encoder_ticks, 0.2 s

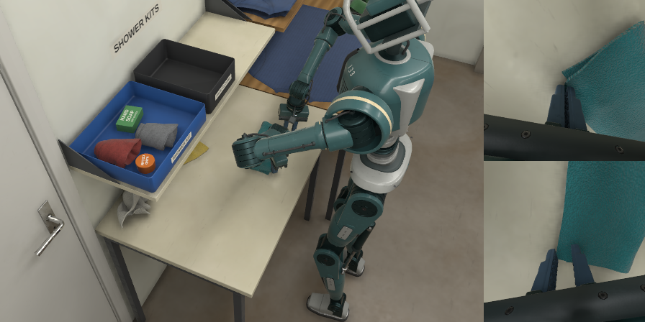R joints 67 36 -114 107 -129 58 -29, 353 -124 810, 10 7 -99, 89 43 12, 21. L joints 69 24 -121 103 -125 55 -40, 332 76 796, 5 -6 -100, 70 -71 8, 2. Torso joints 504. Base. Camera -87 1227 2255, 28 -59 -76, -91 -42 -1
2805,2454,748,3262,580,2703,1718,21,2839,2324,672,3220,622,2679,1592,2,504,0,0,2048

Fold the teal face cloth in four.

2828,2458,727,3259,617,2684,1604,36,2837,2323,672,3216,623,2677,1591,4,504,0,0,2048
